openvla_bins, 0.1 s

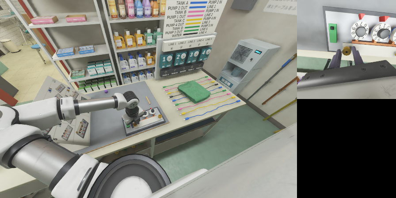R -84 157 620, 0 68 73, 78 -46 43, 33. Base. Camera 630, 0 -68 -73

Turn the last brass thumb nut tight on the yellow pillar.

128 128 128 128 99 98 77 128 128 128
